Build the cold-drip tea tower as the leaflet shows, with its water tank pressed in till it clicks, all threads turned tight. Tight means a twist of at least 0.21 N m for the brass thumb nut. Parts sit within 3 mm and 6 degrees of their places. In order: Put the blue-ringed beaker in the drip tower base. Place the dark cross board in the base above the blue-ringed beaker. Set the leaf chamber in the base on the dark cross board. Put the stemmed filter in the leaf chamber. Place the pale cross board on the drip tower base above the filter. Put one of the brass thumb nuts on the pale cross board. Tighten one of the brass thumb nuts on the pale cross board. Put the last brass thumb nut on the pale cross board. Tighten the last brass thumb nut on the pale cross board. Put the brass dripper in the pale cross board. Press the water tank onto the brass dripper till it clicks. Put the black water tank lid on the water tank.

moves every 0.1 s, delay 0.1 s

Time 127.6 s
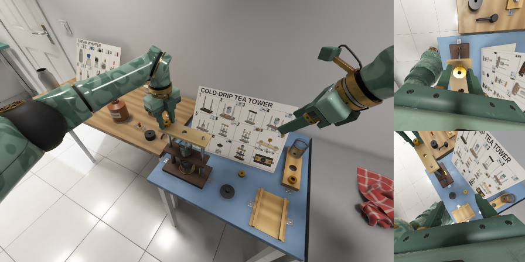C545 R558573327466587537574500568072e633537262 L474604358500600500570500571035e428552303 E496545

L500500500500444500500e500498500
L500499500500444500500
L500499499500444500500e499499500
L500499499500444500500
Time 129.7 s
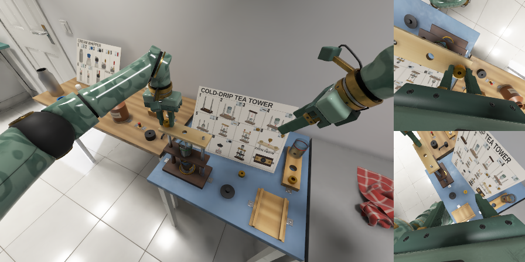C545 R558573327466587537574500568072e633537262 L475604359500600501406500534027e430558302 E496545

L500499499500555500500
L500499499500556500500
L500499499500556501500
L500499499500556501500
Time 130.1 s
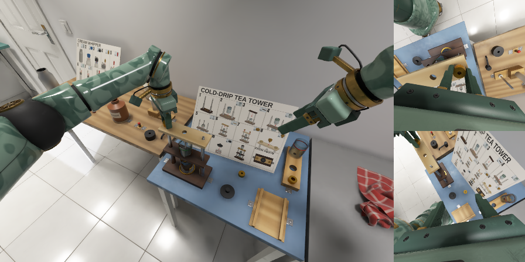C545 R558573327466587537574500568072e633537262 L474604359500600501460500592027e427552303 E496545

L500499499500556500500
L500499499500556500500
L500499499500556500500
L500499499500556500500
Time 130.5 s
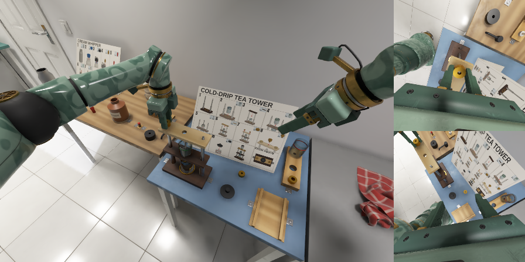C545 R558573327466587537574500568072e633537262 L474604359500600500540500592027e427548303 E496545

L500499499500556500500
L500499499500556500500
L500499499500556500500
L501499499500556500500
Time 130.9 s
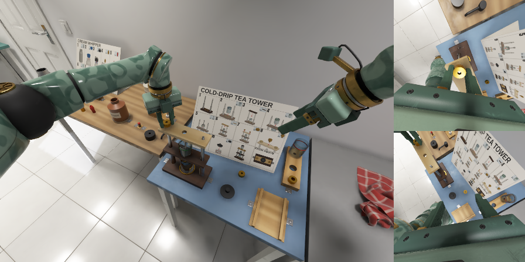C545 R558573327466587537574500568072e633537262 L474604358500600500594500533027e427545303 E496545

L501499499500557500500
L501498499500557500500
L501498499500556500500
L501498499500556500500
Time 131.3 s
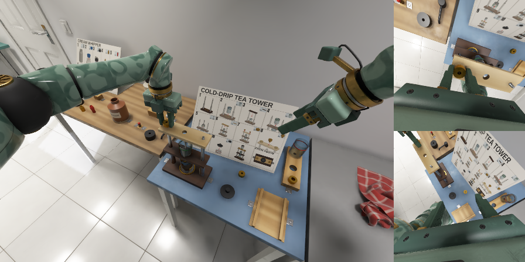C545 R558573327466587537574500568072e633537262 L474604358500600500588500453027e427542303 E496545

L501498499500556500500
L501498499500556500500e499498499
L501498499500556500500
L501498499500556500500
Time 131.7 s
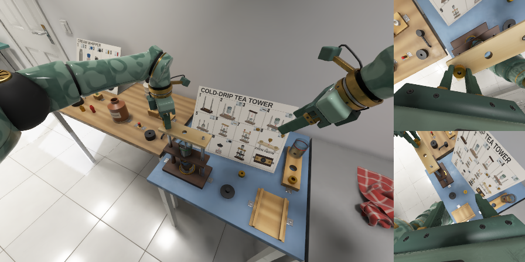C545 R558573327466587537574500568072e633537262 L474604358499600500526500403027e428540303 E496545

L501498499500556500500
L501498499500557500500
L501498499500556500500
L501498499500556500500
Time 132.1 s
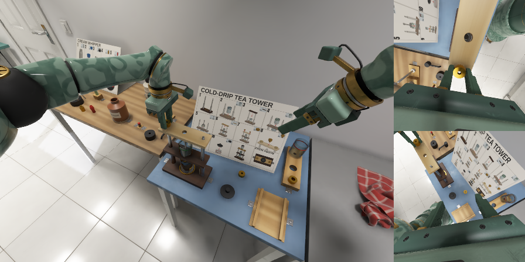C545 R558573327466587537574500568072e633537262 L474604358499600501447500415027e428538303 E496545

L501498499500551500500
L501498499500543500500
L501498499500527500500
L501498499500511500500
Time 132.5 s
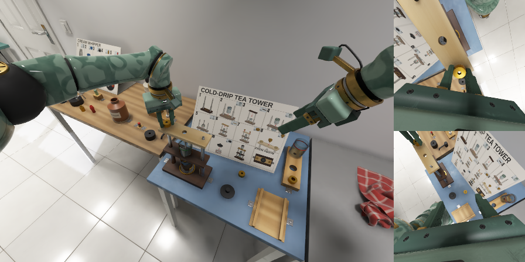C545 R558573327466587537574500568072e633537262 L474604359500600501405500468027e428536303 E496545

hold
hold
L501498499500500500510
L501499499500497500508
L501499499500483500500
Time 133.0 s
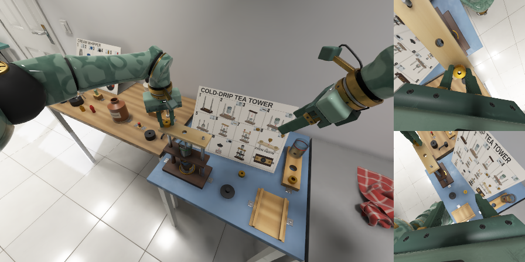C545 R558573327466587537574500568072e633537262 L474604359500600501404500473027e428536303 E496545

L501499499500468500500
L501499499500455500500
L500499499500446500500
L499500500500443500500
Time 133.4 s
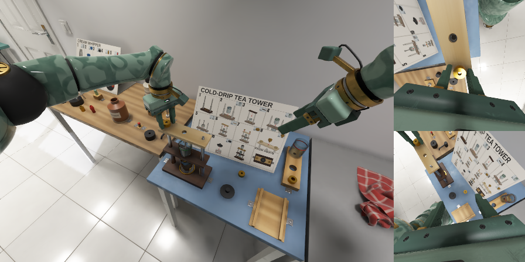C545 R558573327466586537574500568072e633537262 L475604358499600501429500430035e428536304 E496545

L499500500500444499500e497508500
L500499500500444500500
L500500499500444500500
L500499499501444500500
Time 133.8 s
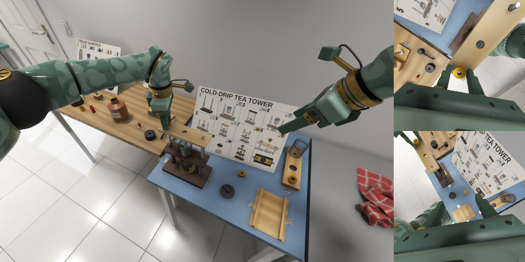C545 R558573327466587537574500568072e633537262 L474604359500600500493500400035e428539304 E496545

L499500499501444500500
L499500500500444500500
L500500500500444500500
L501499500500444500500
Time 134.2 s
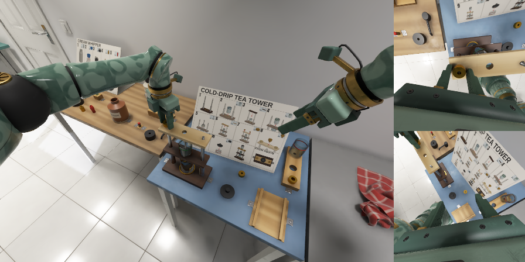C545 R558573327466587537574500568072e633537262 L474604358500600500569500427035e427541304 E496545

L501499499500444500500
L499500499500444500500e498509499
L499500499500444500500
L500500500500444500500
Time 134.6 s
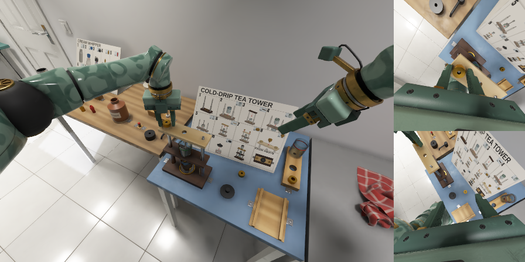C545 R558573327466586537574500568072e633537262 L474604359500600500599500511035e427543303 E496545

L501500500500444500500
L500499499500444500500
L500499499500444500500
L500500499500444500500
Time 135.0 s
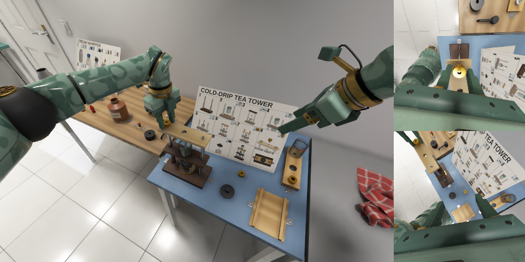C545 R558573327466587537574500568072e633537262 L474604358500600500559500581035e427546303 E496545

L500500500500444500500
L500500500500444500500e501511499
L500500499500444500500
L500500499500444500500
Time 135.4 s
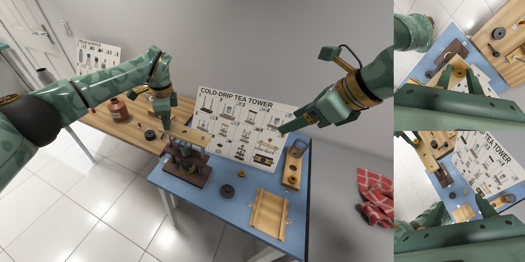C545 R558573327466587537574500568072e633537262 L474604359500600501491499600035e427550303 E496545

L499499500500444500500
L500499500500444500500
L500500499500445500500
L500500499500453500500
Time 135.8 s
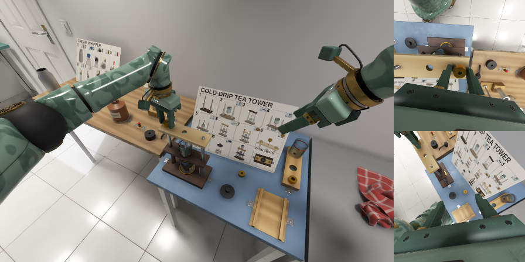C545 R558573327466587537574500568072e633537262 L474604359500600501415500553035e427553303 E496545

L500500500500462500500e509521497
L500499500500476500500
L500501499499489500500
hold
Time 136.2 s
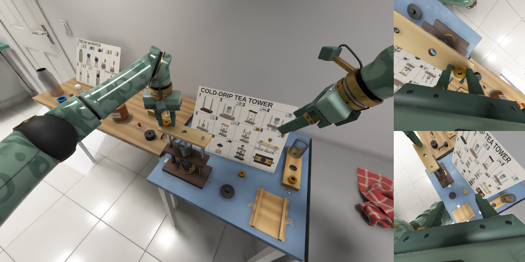C545 R558573327466587537574500568072e633537262 L474604359500600501400500508035e430560302 E496546

L499500500500500500488
hold
hold
hold
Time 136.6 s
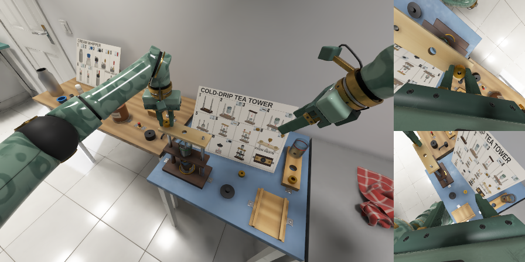C545 R558573327466587537574500568072e633537262 L474604359500600500400500507026e430560302 E496545

L500499499500501500500
L501499499501512500500
L501499499501527500500e494489502
L500499499500541500500
L500499499499551500500e495482503
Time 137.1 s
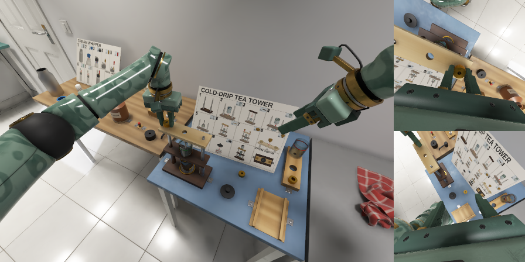C545 R558573327466587537574500568072e633537262 L475604359500600501403500525026e429558302 E496545

L500499499500555500500
L500499499500556500500
L500499499500556501500
L500499499500556501500
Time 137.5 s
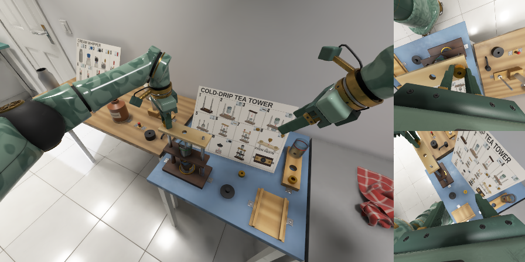C545 R558573327466587537574500568072e633537262 L474604359500600500458500591026e427552303 E496545

L500499499500556500500
L500499499500556500500
L500498499500556500500
L500498499500556500500
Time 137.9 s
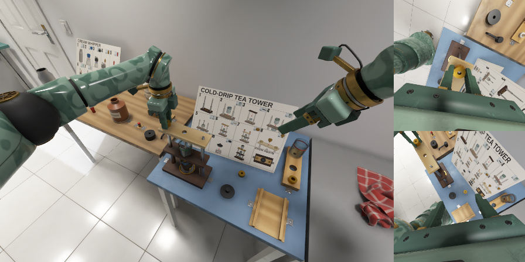C545 R558573327466587537574500568072e633537262 L474604359500600500538500593026e427548303 E496545

L500498499500556500500
L500498499500556500500
L500498499501557500500
L500498499501557500500
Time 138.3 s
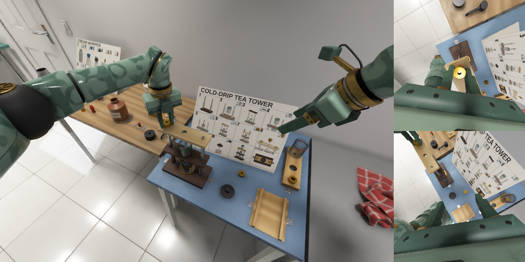C545 R558573327466587537574500568072e633537262 L474604358500600500589500545026e427545303 E496545

L500498499500556500500
L501498499500556500500
L501498499500556500500
L501498499500556500500
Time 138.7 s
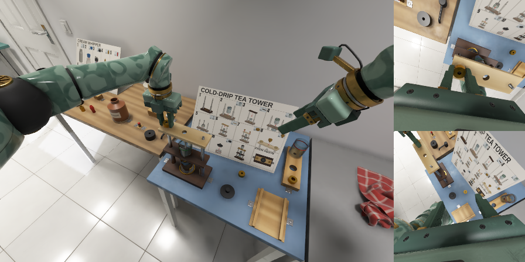C545 R558573327466587537574500568072e633537262 L474605358500600500589500455026e427542303 E496545

L501498499500556500500
L501498499501556500500
L501498499500556500500e501498500
L501498499500556500500
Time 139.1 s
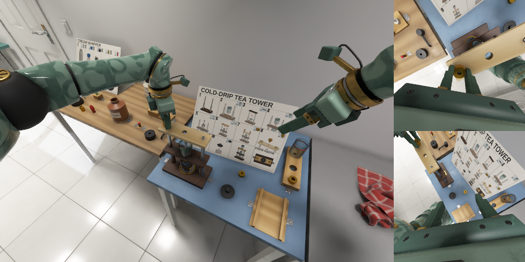C545 R558573327466587537574500568072e633537262 L474605358500600501528501404026e427539303 E496546

L501498499500556500500
L501498499500556500500
L501498499500557500500
L501498499500557500500
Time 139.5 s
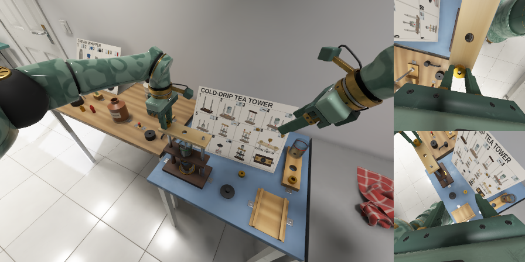C545 R558573327466587537574500568072e633537262 L474605359499600501449500414026e428538303 E496545

L501498499500551500500
L501498499500544500500
L501498499500529500500
L501498499500513500500
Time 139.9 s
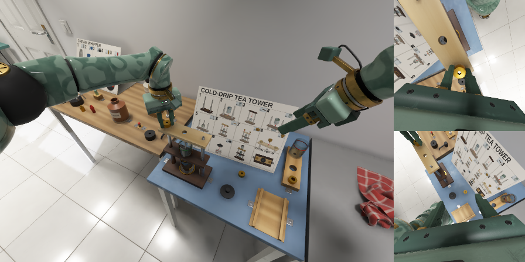C545 R558573327466587537574500568072e633537262 L474605359500600501405500468026e428536303 E496545

hold
hold
L501498499500499500509
L501499499500496500500
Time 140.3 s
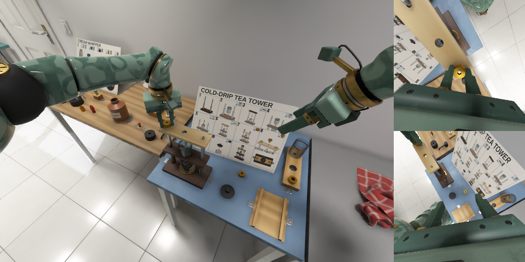C545 R558573327466587537574500568072e633537262 L474605359500600501404500474026e428536303 E496545

L501499499500483500500
L500500499500468500500
L499500500500455500500
L499500500500448500500
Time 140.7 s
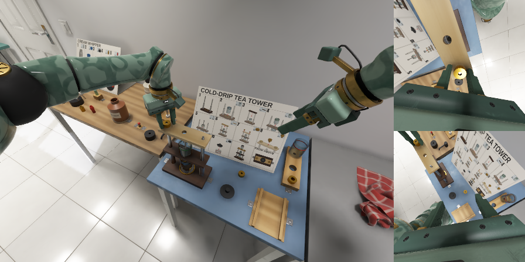C545 R558573327466586537574500568072e633537262 L475605359500600501413500452035e428537304 E496545

L500499499500445499500
L500499499500444499500e497507500
L499500500500443500500
L499500500500443500500
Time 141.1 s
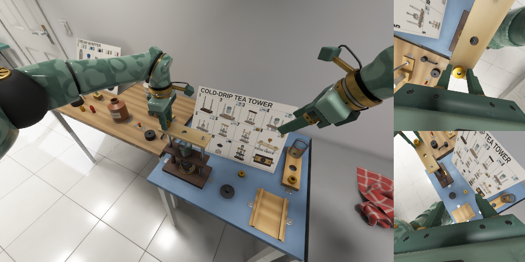C545 R558573327466586537574500568072e633537262 L474605359500600500483500402035e428538304 E496545

L500499499500444500500
L500500499500444500500
L500500499500444500500
L500500500500444500500
